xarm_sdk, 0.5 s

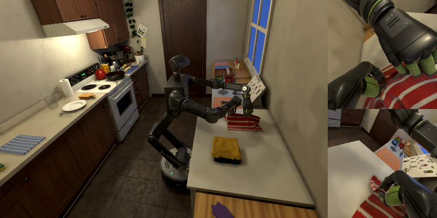R 483 -3 921, -2 2 -100, -10 100 2, 0, tips 16 43 122, 22 59 126, 5 58 124, -13 55 122, -28 56 109. L 606 6 919, -1 -2 -100, -12 99 -1, 1, tips 16 -44 122, 21 -60 125, 4 -60 124, -13 -57 122, -28 -58 109. Base. Camera 335 -1423 1795, -27 83 -49, 96 25 -11
right.set_servo_cartesian([482.6, -3.2, 920.8, 178.8, -0.8, -174.4])
right.set_gripper_position(0)
right.move_thumb(16.3, 43.3, 122.4)
right.move_index(21.6, 58.7, 125.5)
right.move_middle(4.5, 57.9, 124.2)
right.move_ring(-12.8, 54.9, 122.2)
right.move_little(-27.6, 55.6, 109.4)
left.set_servo_cartesian([606.5, 6.1, 918.8, -179.2, -0.6, -173.3])
left.set_gripper_position(6)
left.move_thumb(16.2, -44.3, 121.8)
left.move_index(20.7, -60.3, 125.0)
left.move_middle(4.5, -59.7, 124.5)
left.move_ring(-13.2, -57.4, 122.1)
left.move_little(-28.1, -57.7, 109.4)
base.move(0.0, 0.0, 0.0)

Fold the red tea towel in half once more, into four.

right.set_servo_cartesian([475.6, -4.1, 949.0, 178.8, -0.9, -174.4])
right.move_thumb(17.3, 59.6, 115.2)
right.move_index(20.5, 46.4, 121.1)
right.move_middle(4.8, 54.7, 123.1)
right.move_ring(-12.7, 54.7, 121.8)
right.move_little(-27.5, 56.0, 109.4)
left.set_servo_cartesian([599.5, 6.1, 946.7, -179.2, -0.6, -173.3])
left.set_gripper_position(0)
left.move_thumb(17.2, -57.7, 115.9)
left.move_index(20.7, -48.3, 121.0)
left.move_middle(4.6, -55.0, 122.6)
left.move_ring(-13.0, -56.0, 121.5)
left.move_little(-28.0, -58.2, 109.4)
